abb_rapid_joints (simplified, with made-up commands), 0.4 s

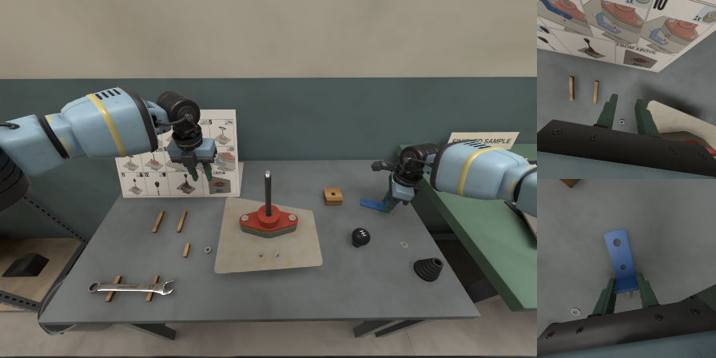R joints 107 41 -111 57 -80 65 -54, 601 -404 782, 0 1 -100, 93 -36 -1, 34. L joints 116 29 -99 73 -86 81 42, 607 195 914, 1 -1 -100, -2 -100 1, 31. Torso joints 426. Base. Head 0 46. Camera 184 0 1336, 70 0 -72, 0 -100 0
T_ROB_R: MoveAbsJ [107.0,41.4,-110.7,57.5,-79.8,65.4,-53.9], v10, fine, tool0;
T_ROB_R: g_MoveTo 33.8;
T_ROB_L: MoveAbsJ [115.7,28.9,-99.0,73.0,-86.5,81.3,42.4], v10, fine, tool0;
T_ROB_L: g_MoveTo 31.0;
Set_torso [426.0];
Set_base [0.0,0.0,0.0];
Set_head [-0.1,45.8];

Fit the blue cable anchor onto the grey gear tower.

T_ROB_R: MoveAbsJ [107.8,41.9,-110.7,58.5,-79.9,66.0,-53.3], v10, fine, tool0;
T_ROB_R: g_MoveTo 23.0;
T_ROB_L: MoveAbsJ [115.8,29.0,-99.0,73.2,-86.5,81.3,42.5], v10, fine, tool0;
